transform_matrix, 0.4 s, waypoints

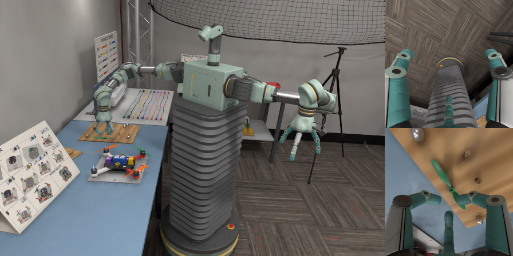R 385 -491 51, -1 1 -100, -93 37 1, 33, tips 0 -25 132, 22 13 133, -21 12 132. L 204 578 304, 0 0 -100, 99 15 0, 142, tips 0 82 147, 71 -41 147, -71 -41 147. Base. Camera 1245 873 810, -71 -57 -41, -65 76 6
right matrix: -0.370 -0.929 -0.010 0.385 -0.929 0.370 0.011 -0.491 -0.007 0.013 -1.000 0.051; gripper: 0.033; thumb: 0.000 -0.025 0.132; index: 0.022 0.013 0.133; middle: -0.021 0.012 0.132
left matrix: -0.152 0.988 0.001 0.204 0.988 0.152 0.001 0.578 0.000 0.002 -1.000 0.304; gripper: 0.142; thumb: 0.000 0.082 0.147; index: 0.071 -0.041 0.147; middle: -0.071 -0.041 0.147
base: 0.000 0.000 0.000

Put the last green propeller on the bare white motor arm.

right matrix: -0.343 -0.939 -0.004 0.386 -0.939 0.343 0.004 -0.500 -0.003 0.005 -1.000 0.036; index: 0.022 0.013 0.132
left matrix: -0.151 0.988 0.001 0.204 0.988 0.151 0.000 0.578 0.000 0.001 -1.000 0.304
